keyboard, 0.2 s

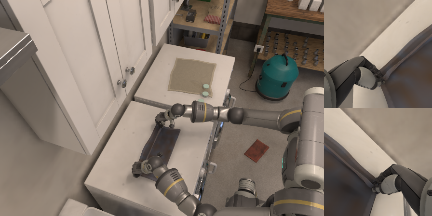R -46 1210 832, 0 100 0, -94 0 35, 0, tips 14 34 106, 19 46 106, 4 45 106, -11 42 102, -24 44 92. L -150 1210 549, 0 100 0, 94 0 -35, 1, tips 15 -31 105, 17 -46 106, 3 -44 105, -11 -42 102, -24 -45 93. Camera 1239, -3 78 62, 100 3 0

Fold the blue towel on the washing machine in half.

R> z20 thumb 0 -17 2 index 0 14 2 middle -1 9 0 ring 0 6 0 little 1 7 -1 L> z18 thumb -1 16 2 index 0 -11 0 middle 0 -7 0 ring 1 -7 0 little 2 -5 -1
